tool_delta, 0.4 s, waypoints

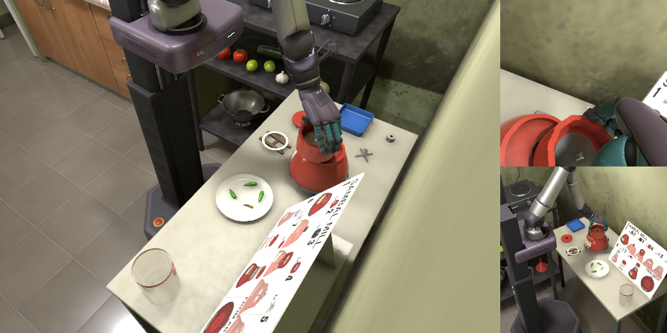R 179 620 627, -2 100 2, 60 3 -80, 96, tips 14 -10 124, 22 103 125, 4 101 126, -13 97 122, -28 96 107. Base. Camera 803, 0 77 64, 100 0 0

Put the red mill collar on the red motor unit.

R534498511500500500485t500543503i498478504m501482500r500495501l500500500 B500499500
